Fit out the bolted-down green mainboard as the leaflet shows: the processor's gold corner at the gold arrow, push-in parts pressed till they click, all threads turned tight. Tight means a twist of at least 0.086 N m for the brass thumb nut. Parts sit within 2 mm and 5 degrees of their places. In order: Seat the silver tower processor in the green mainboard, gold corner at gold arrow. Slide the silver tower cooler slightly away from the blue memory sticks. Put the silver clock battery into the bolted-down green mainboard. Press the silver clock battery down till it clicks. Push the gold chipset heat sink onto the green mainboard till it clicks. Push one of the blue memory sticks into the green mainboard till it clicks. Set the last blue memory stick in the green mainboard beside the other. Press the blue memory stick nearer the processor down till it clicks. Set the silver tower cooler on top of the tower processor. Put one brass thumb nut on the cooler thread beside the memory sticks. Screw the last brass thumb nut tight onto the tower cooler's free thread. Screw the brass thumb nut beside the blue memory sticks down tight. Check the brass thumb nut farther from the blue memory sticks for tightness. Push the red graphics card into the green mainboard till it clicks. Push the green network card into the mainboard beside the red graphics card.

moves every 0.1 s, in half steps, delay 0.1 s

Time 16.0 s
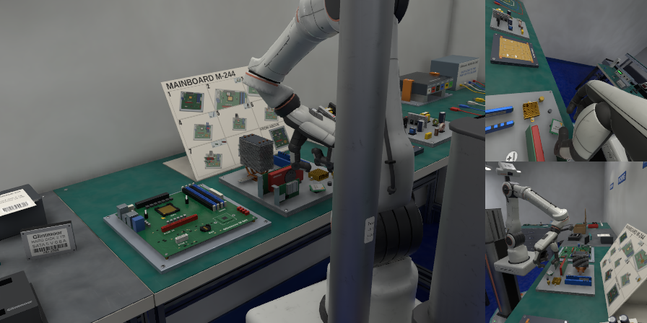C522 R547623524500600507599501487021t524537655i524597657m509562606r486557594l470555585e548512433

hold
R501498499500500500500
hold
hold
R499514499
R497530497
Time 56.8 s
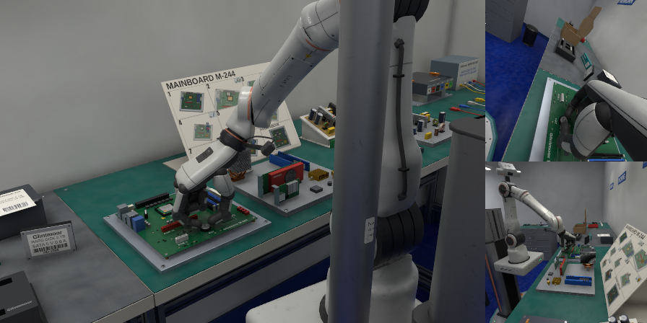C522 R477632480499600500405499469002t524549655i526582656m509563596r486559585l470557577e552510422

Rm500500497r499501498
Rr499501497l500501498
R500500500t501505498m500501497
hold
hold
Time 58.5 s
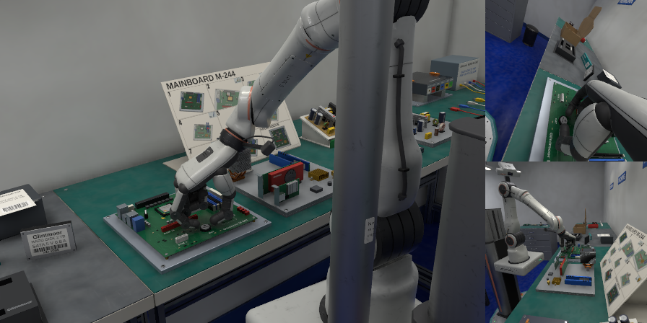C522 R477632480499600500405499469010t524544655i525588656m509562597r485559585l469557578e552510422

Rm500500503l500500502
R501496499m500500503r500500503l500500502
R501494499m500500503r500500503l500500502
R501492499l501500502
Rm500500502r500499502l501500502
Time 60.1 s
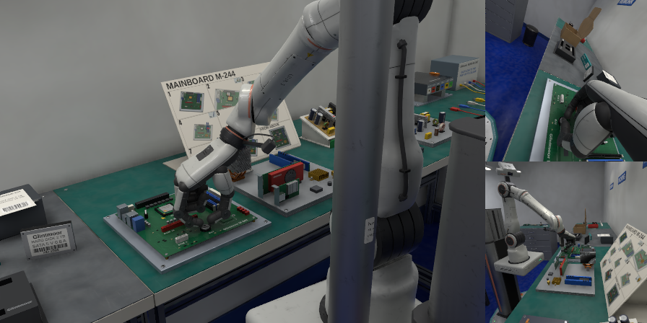C522 R477631479499600500405499469000t524551655i526579656m509562605r486557594l470555584e552510421

Rt500502499i500496498m500500499r500500499
Rt500501500i500500499m499500500r500500499
R503502500t500503499i500498499m499500500
R503506500t501506497i501495497m500500497r500500497l500501497
R500508500t502510495i502491495m501500495r500500496l501501496
R500508500t500500501i499502501m500500502r500500501l500500501
R501508499m500500503
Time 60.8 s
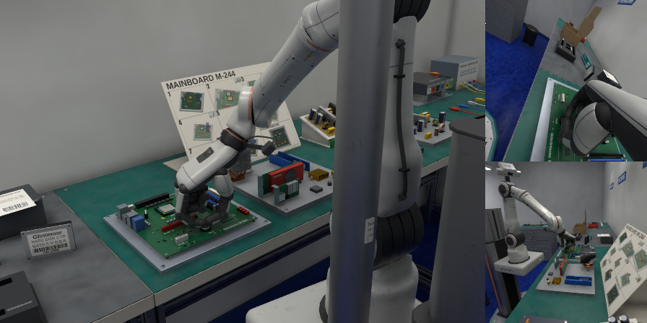C522 R477633479499600500405499469000t525557652i527575654m509561602r486557591l470556582e552510422

R501508499
Rt499497502i499504503m499501501
hold
Rt499497503i499505504
Rt499496503i499506504
hold
R501504499t499495503i499507504
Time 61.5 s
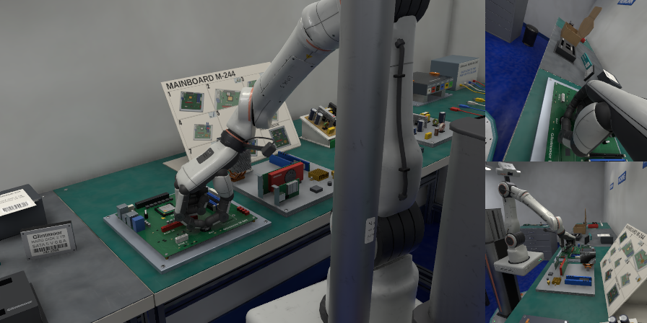C522 R477633479499600500405498469000t525556653i527577655m508562605r486557594l469556584e552510422

R503498500i499507505
R503486500t499495503
R500472500
R508460509t500501499i500501500
R522454518t501503498i501497498
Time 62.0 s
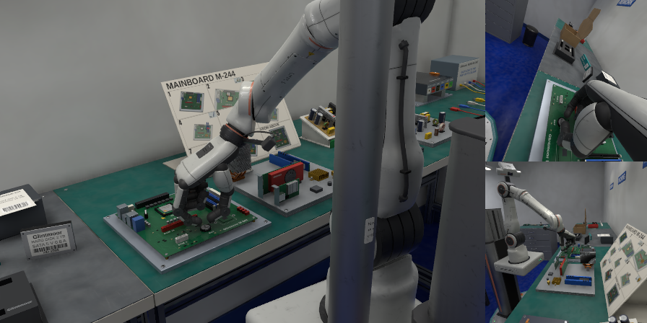C522 R478627480499600500405499469000t524551656i526583659m508562605r486557594l469556584e554510419

R540468534
R553492549i500497498
R556508552t500501500
R555510548m501500500
R545506540
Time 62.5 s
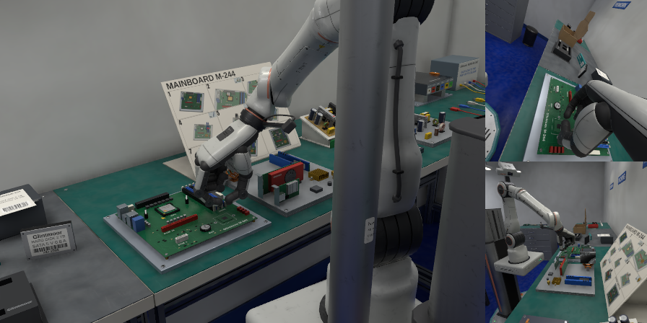C522 R490624491498600500405498469000t525554655i527580657m508562605r486557594l469556584e553510423

R537504534i499499500
R523504519
hold
hold
hold
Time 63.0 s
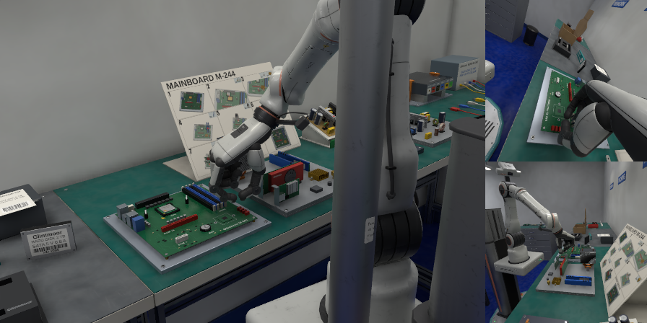C522 R495625496498600500405498469000t524554655i526580657m509562605r486557594l469556584e552510426

hold
Rt500497504i499505506m499500504
Rt499481516i498522518m499499521
Rt499456522i500546521m498523553
Rt499441515i506557512m497566565
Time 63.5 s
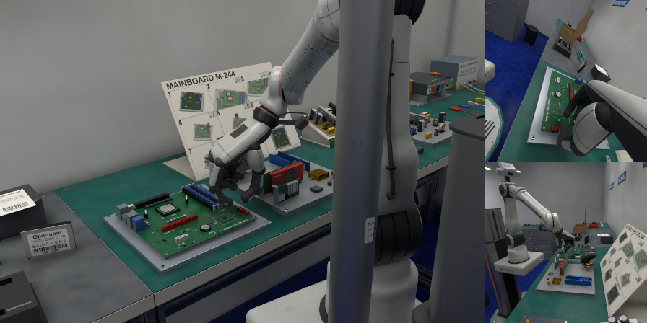C522 R495625496499600500405499469030t524533672i524606676m508563633r486557594l469556584e552510426

Ri508541501m498581545
Rt498475498i508520497m502552516
Rt498489497i504506498m503526500
Rm503511499
Rt500498499
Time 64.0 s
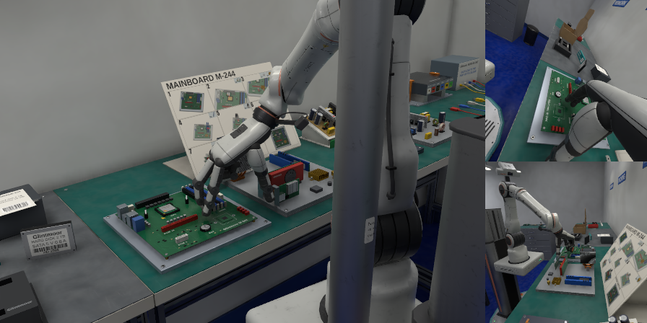C522 R495625496499600500405499469136t521485675i533645678m509646678r486557594l469556584e552510426

Rm500503500
hold
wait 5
R501472501t500507502i500501500m500497501
R503444503500502500500t500513502i500495500m500492501
R506418503500510500500t500517501i500490500m500488500
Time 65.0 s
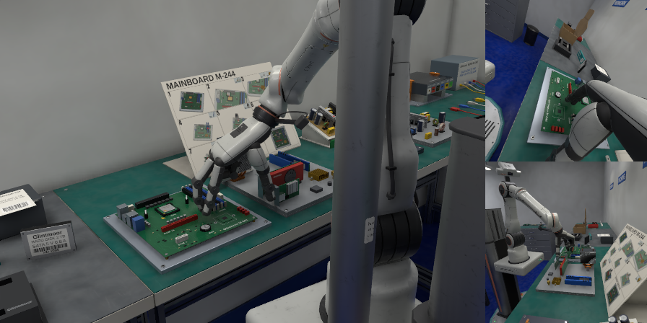C522 R495621496499600500405499469136t522488676i533645678m509647678r486557594l469556584e553510423

R508408506499518499500i501490500m500489500
R516410512499534499500t499510499i501491499m500489499
R522420518499548499500t499511500i500490500m500488500
R526446522500556500500t500515500i500490500m500488500
R526472525500560500500t500514500i500488500m500488500
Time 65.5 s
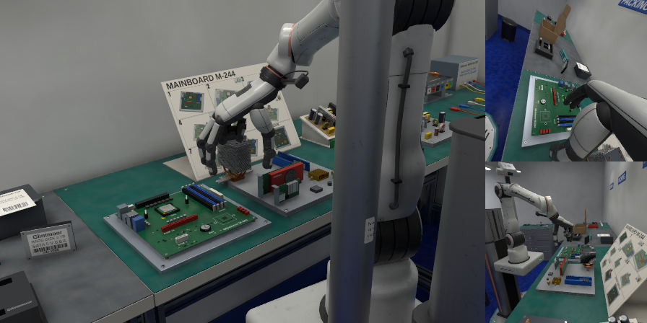C522 R499599500499600499400499499096t521510676i534627678m509627678r486557594l469556584e557511407

R527490524500564500500t500510500i500489500m500488500
R527500524501562499500t500509500i500489500m500488500
R527506524501560499500t500508500i500488500m500488500
R527506524501562499500t500508500i500488500m500488500
R526506522503558497500t500508500i500488500m500489500
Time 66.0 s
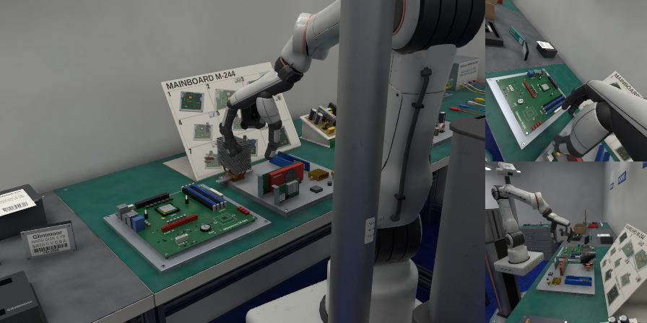C522 R506597506499600498417500555060t521527676i534608678m509608678r486557594l469556584e560514394

R526504522503556497500t500501500i500498500m500499500l501500500
R523506522501554499500t500498500i500498500m500499500
R522504521503550497500t500502500i500498500m500498500
R520506519503548497500t501505499i500495499m500496499r500500499
R520504519503548497500t500501500i500498500m500499500r500500501
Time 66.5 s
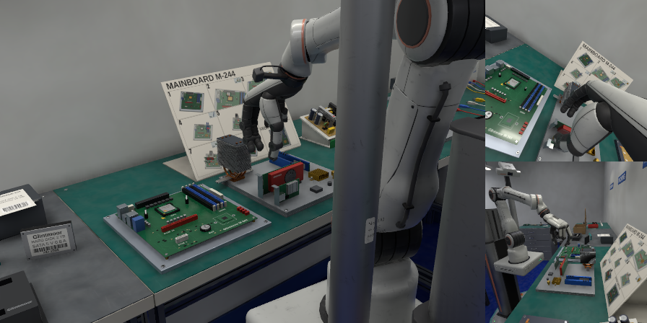C522 R513598512499600499455500589047t521531677i534600678m509600678r486557594l470556584e564515389

R522504521500548497500t500501500i500499500m501500500r500500501
R522504521500550497500t500506499i500497499m500497499r500500498l500500499
R522506521500552497500t500502500i500501500m500499500r500500499l500500501
R523506522502556496500t500505500i500498500m500497500r500500499l500500499
R526506525502558496500t500498501i500502501m500501501r500500501l500500501
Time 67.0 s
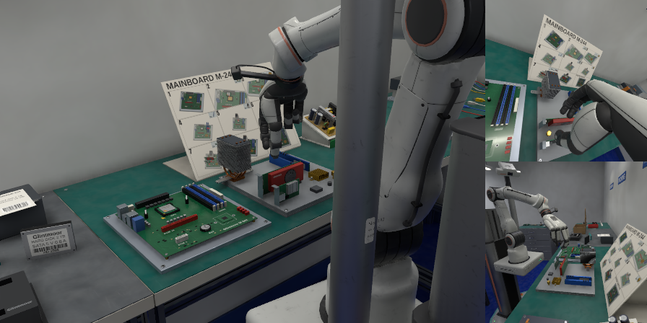C522 R519600518498600499502501600040t522536676i534597678m509598677r486557593l470556584e565514394

R527508527500562497500i500501500
R527508527500562497500
R526508525500562497500l501500500
R526508525499560496500
R526508525499562496500
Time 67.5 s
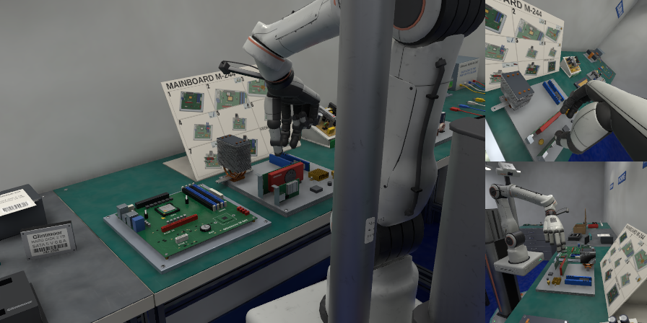C522 R525601524498600500552501585042t521535677i534598678m509598678r486557594l469556585e561511405

R526508525499562496500
R527508524497560497500
R529508525499562499500
R526508525499562499500
R526508525499562499500
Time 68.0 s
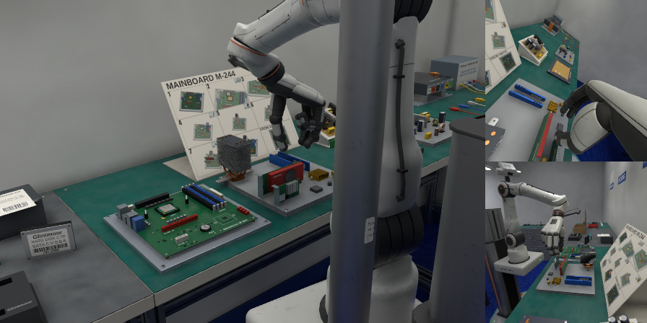C522 R533602531499600501591501542042t521535677i534599678m509598678r486557594l470556585e551510424

R527510524499562499500
R530508524497562497500
R529508525497562500500
R526508525497562500500
R527508524499562499500
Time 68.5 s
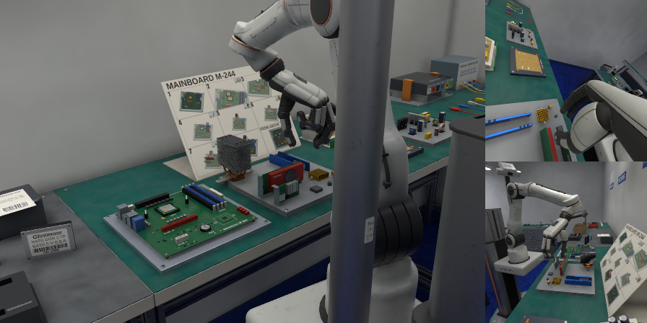C522 R540604538499600501599501484042t521535677i534599678m509598678r486557594l470556585e544515445

R527508524499560499500
R529516522500560500500
R527528521500560500500
R522544518499548501500
R514560512499528501500
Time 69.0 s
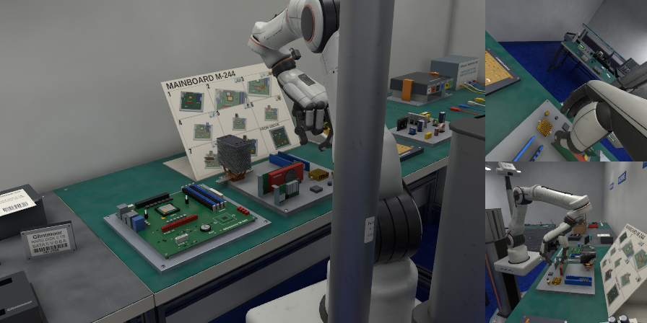C522 R548609545500600500570500428042t522535677i534599678m509599678r486557594l470556585e543526468

R508560503501514501500
R504550499
R501530499
R500512497500500500500
R500500497
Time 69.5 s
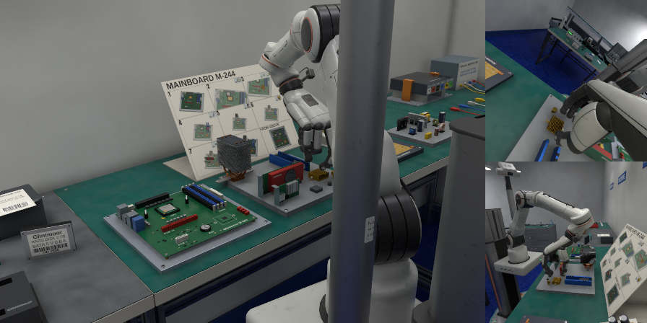C522 R549622547500600500562500422042t522535677i534599678m509599678r486557594l470556585e544529472

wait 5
R500498497
hold
hold
R500498497
hold
R500500497
R501514499
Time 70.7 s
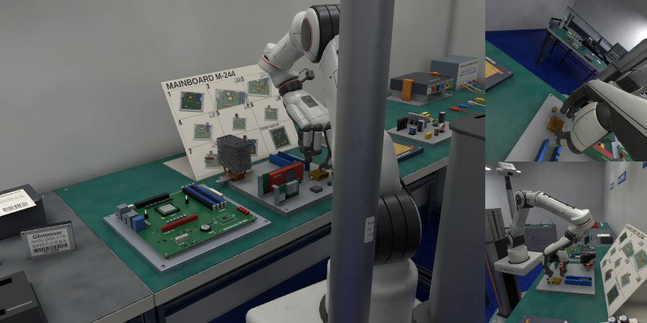C522 R549622547500600500562500422042t522535677i534599678m509599678r486557594l470556585e544529472

R503526497
R503528497
R501522499
R500516497
R500510497
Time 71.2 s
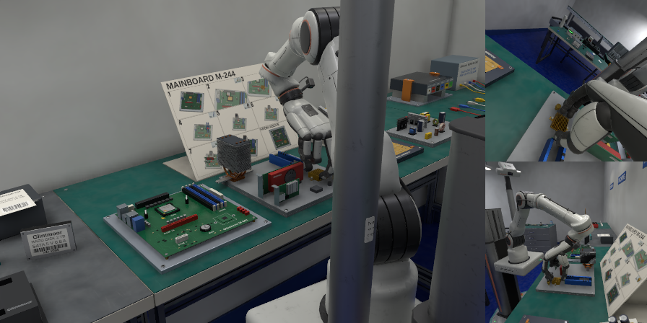C522 R549628546500600500562500422042t522535677i534599678m509599678r486557594l470556585e543530473

hold
hold
hold
Rt500505500i500495500m500495500
hold
Rt500505500i500495500m500495500
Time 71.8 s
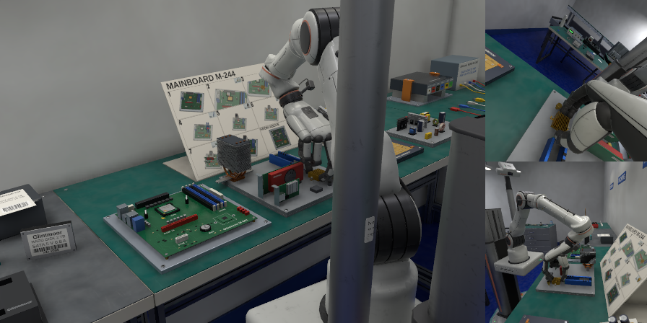C522 R549629546500600500562500422037t522537677i534596678m509596678r486557594l470556585e543530474

Rt500504499i500499499m500499499
Rt501511497i499496499m500496498r500500497l500500497
Rt501518495i499492498m500492497r500500496l501500496
Rt501518495i499491498m500491497r500500496
Rt501518496i499490498m499490497r500500496l501501496
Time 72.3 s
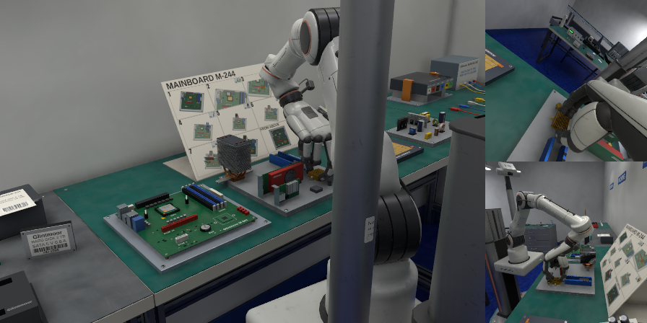C522 R549629546500600500562500422035t522539676i534595678m509595678r486557590l470556581e543530474

Rr500500496
Rr500501496l501501497
Rm500491497r500501496l500501497
R500484497
R500460497r499501496l500501497
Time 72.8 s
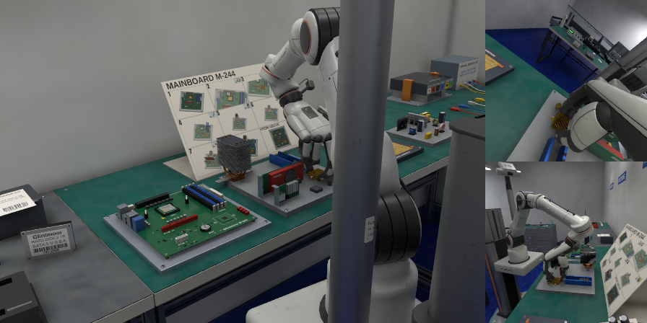C522 R549628546500600500562500422035t522539677i534595678m509595678r486558584l470558576e543530473

R493434493
R480418481r499501497l500501497
R462426464
R442452445r500502498
R428476433
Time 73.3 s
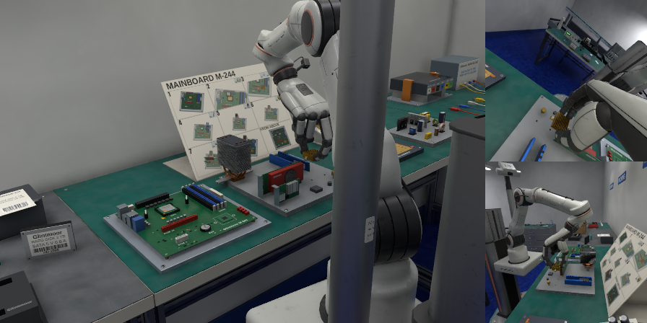C522 R541611539500600501562501422035t522539677i534595678m509595678r486559580l469559572e542524464

R421488429
R422494427
R422496427
R422496427
R424496429
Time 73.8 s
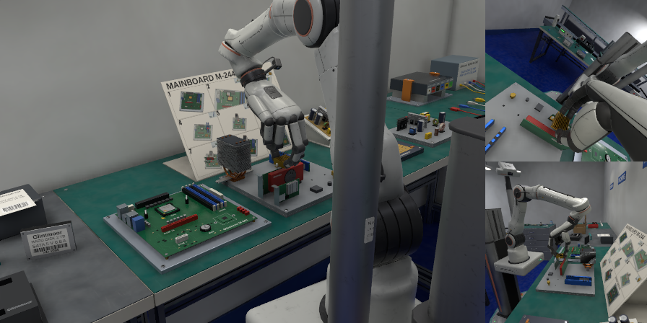C522 R520609520501600501562500422035t522539677i534595678m509595678r486560580l469559572e538518452

R422496427
R424496429
R421496426
R424496429
R427508432
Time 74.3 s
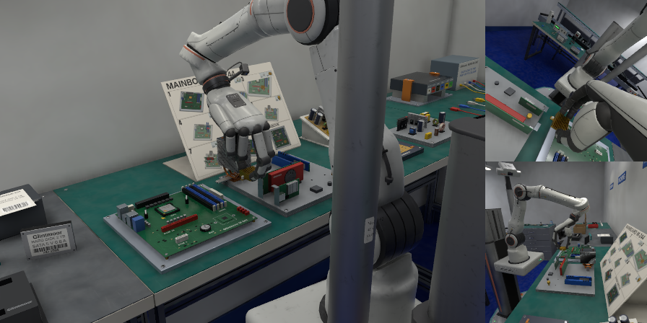C522 R499608500501600501562500422035t522539677i534595678m509595678r486560580l469559572e534516444

R435526438
R448542452
R469556469
R486560485
R497548497
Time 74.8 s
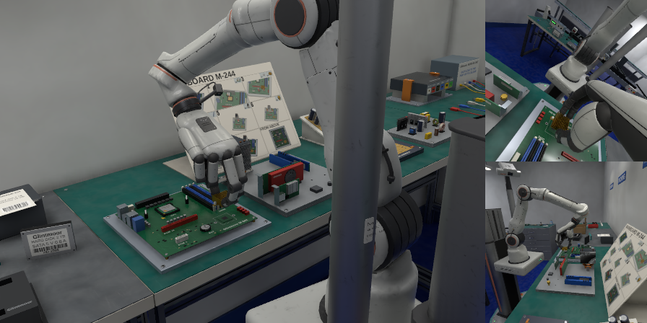C522 R487620489501600500562499422035t522539677i534595678m509595678r486560580l469559572e529518444

R503532500
R503512500
hold
R501498499501500501500
hold
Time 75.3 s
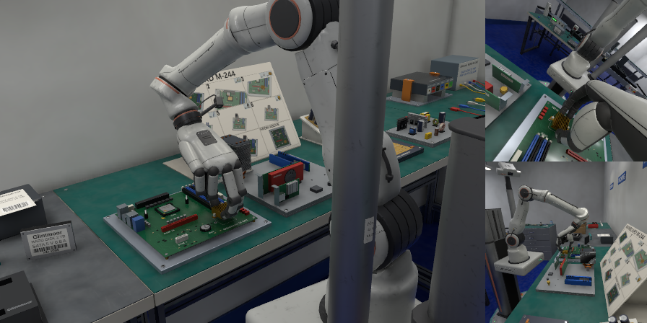C522 R487624489500600500562500422035t522539677i534595678m509595678r486560580l469559572e528518445

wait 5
R503498500
hold
R503498500
hold
hold
R501504499
R503508497503502500500
R503508497
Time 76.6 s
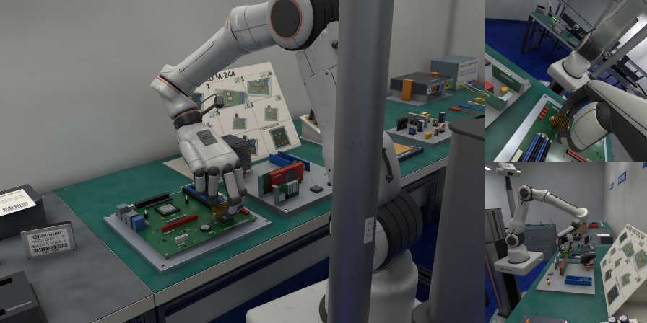C522 R487625489500600500562500422035t522539677i534595678m509595678r486560580l469559572e528518445

R503506500
R503508500
R501508499
Rt503518495r500502500
hold
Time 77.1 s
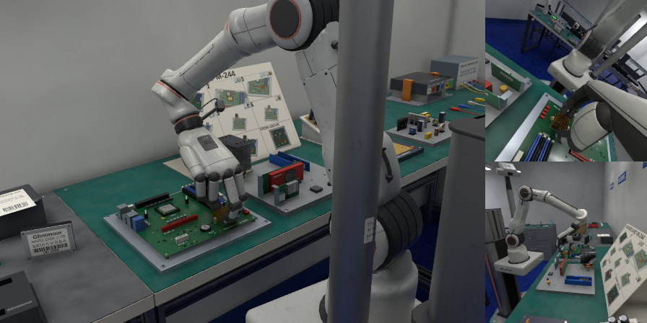C522 R487627489500600502561501421035t522539677i534595678m509595678r486560580l469559572e528518445

hold
hold
hold
R503506500t503530490i498485495m499486495r499499501l500500501
R503510500t505545482i497477492m499479491
R501512501t505546481m499479491r499500500
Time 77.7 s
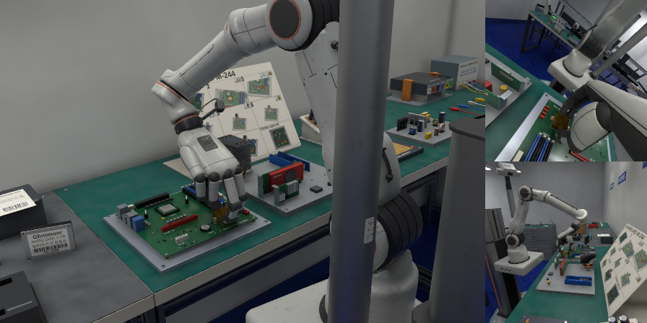C522 R487627489500600502561501421033t522540676i534594677m509594677r485561581l468559573e528518445

R503514500t505546482i497477493m499478492l501500499
R503518500r500501499
R503520500
R503524500
R503524500
R503526500
hold
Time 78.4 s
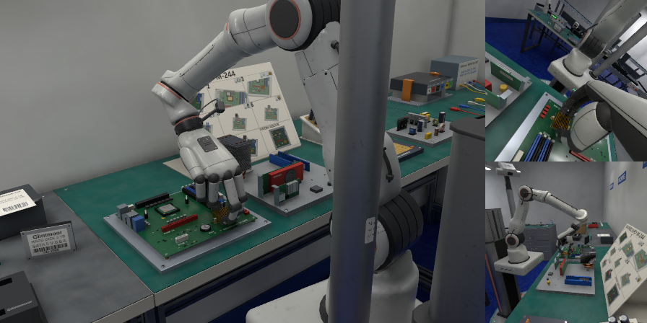C522 R487628489500600502561501421033t522540676i534594677m509594677r485561580l469559572e528518445

hold
R503508500t502524493i498488497m499489496
R503494500t500501500i500499500m500499500
R503492500t500499500i500501500m500501500
Rt500499500i500501500m500501500
Rt500499499i500502499m500501499
Rt500499500i500502500m500502500
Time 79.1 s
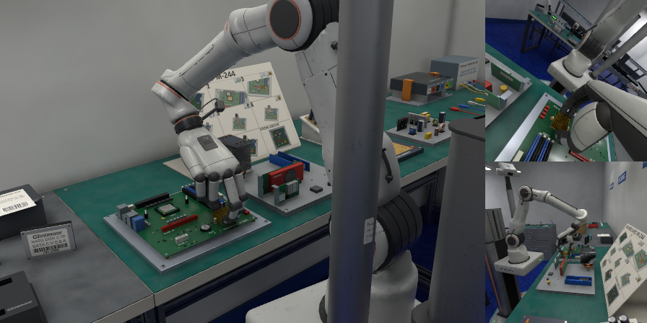C522 R487627489500600502561501421038t522537677i534596678m509596678r485561580l469559572e528518445

Rt500498500i500503500m500503500
Ri500501500m500502500
R501494499t500502500i499498500m500498500r500496514l501497512
R503474500t500509500i499492500m500491500
R503448503500498500500t500512500i500489500m500489500l501498510
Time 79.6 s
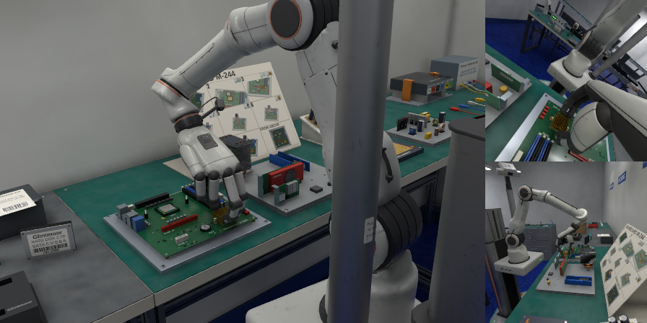C522 R487624489500600502561501421036t522538676i533596678m509595678r486557591l469556582e529518444

R507426510500494500500t500511500i500489500m500489500
R515416519500488500500t500502500i500496500m500498500
R527418538500478497500t500503499i500499500m500498500r500500499l500500499
R536430554500470497500t499500500i500499500m500498500r501500500l501500500
R542450570502462496500t500503500i500496500m500496500
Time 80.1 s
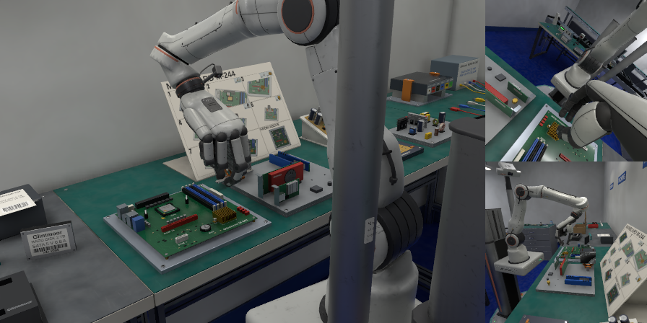C522 R492604497499600502573502432017t522548676i534587678m509586678r486557593l470555584e533516441

R550466581502456496500i500496500m500496500r500500501
R554482586500452494500t500501500i500499500m500499500r499500500
R556490587502450493500t501508498i499497499m500496499r499500497l500500498
R556494587503450494500t500499500i499500500m500499500r500499500l499500500
R556494587503450494500t500505499i500497499m500497499r500500499l500500499
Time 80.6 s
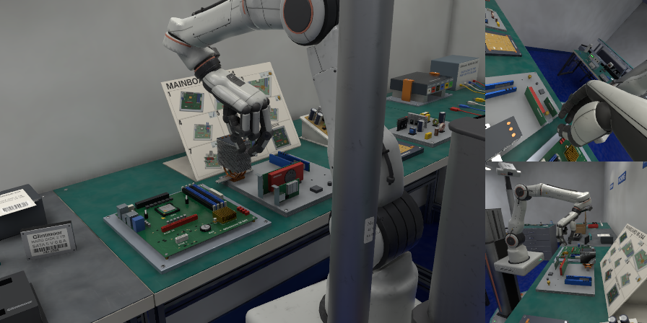C522 R505598520501600502596500470007t522553675i533582677m509581677r486557592l470555584e534516444

R556494587503452494500t499497502i501500501m500501501r500500501l500500501
R554494586502452496500t500502500i500499500m500499500l501500500
R556494587502450496500t501508498i499496499m500496499r500501497l501501497
R556492587504450496500t500499500i500500501m500501500r500500501l501500501
R554494586504450496500i501501501
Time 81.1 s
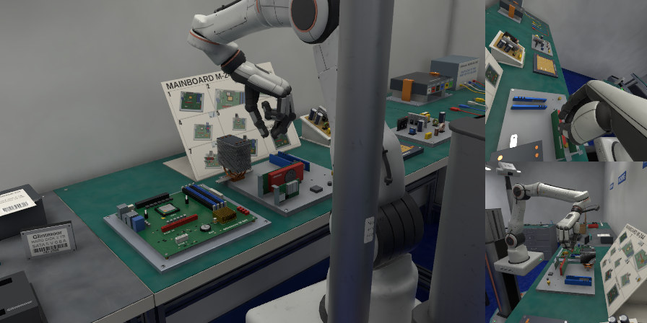C522 R519597544503600502599497516001t522557675i533579677m509579677r486557592l470556583e538516445

R554500586503450497500m500503501
R553514584502452496500
R549532577503456497500
R541554563503464497500
R531568545504474499500
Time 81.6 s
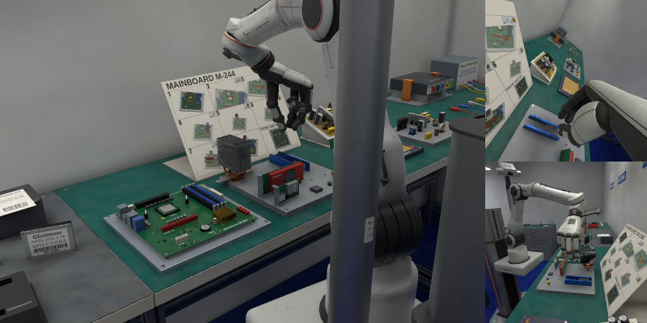C522 R532603566504600502584495555009t521551676i534581678m509582678r486557594l470555585e542516449

R520574528504482499500
R511566512504490499500
R506556503
R503542500
R501520499
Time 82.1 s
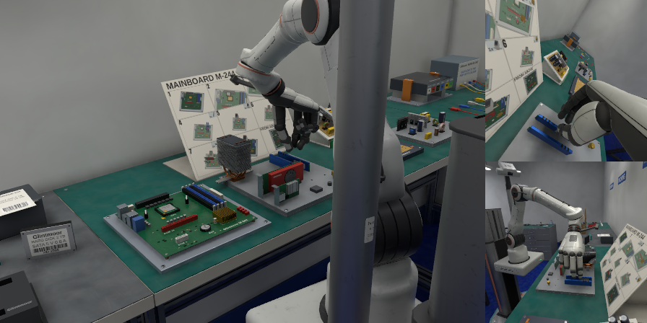C522 R535620570505600504578494562009t521551676i534581678m509582678r486557594l470555585e542518453

R500506497
hold
hold
hold
R501512499
R501524499
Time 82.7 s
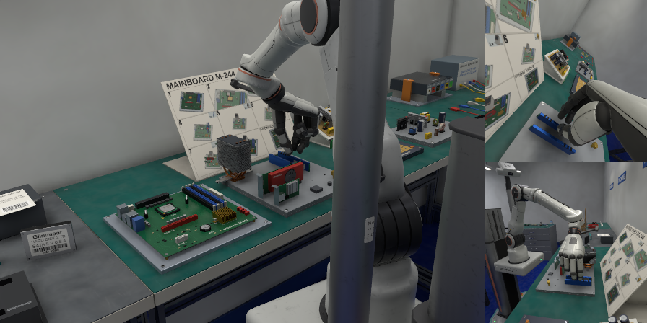C522 R535621570505600504578493562009t521551676i534581678m509582678r486557594l470555585e541518453

R501526499
R500518497
R500512497
R500508497
R501504499
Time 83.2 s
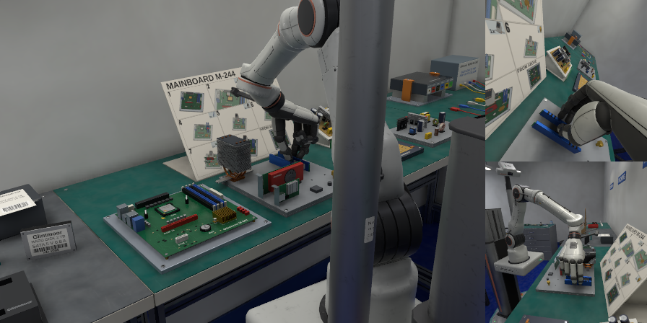C522 R535627570505600504578493562009t521551676i534581678m509582678r486557594l470555585e541519456

hold
hold
hold
hold
Rt500505500i500494500m500495500
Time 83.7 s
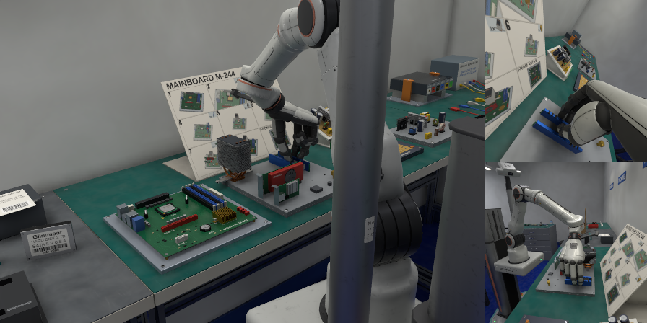C522 R535627570505600504578493562009t521551676i534581678m509582678r486557594l470555585e541520456

hold
Rt500505500i500493499m500495500
Rt500504499i499497499m500499499l500500499
Rt501511497i498495498m499497498r500500497l500501497
Rt502517494i497492497m499494497r500500496l501500496
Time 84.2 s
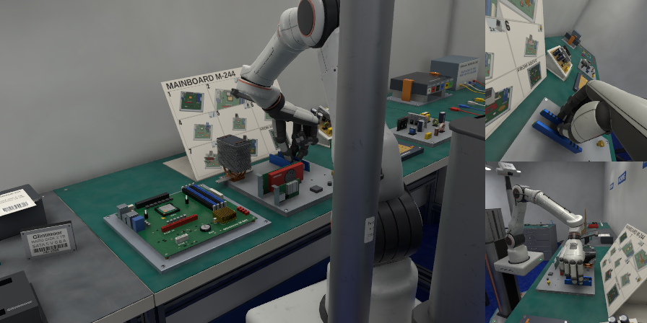C522 R535627570505600504578493562003t521553677i534577679m509578678r486557594l470555584e541520456

Rt502518493i498490496m499492496r500500496l501501496
Rt502518493i498489496m500491496r500500496l501501496
Rt502518494r500500496l501501496
Rr500501496l500501497
Rr500501496l500501497
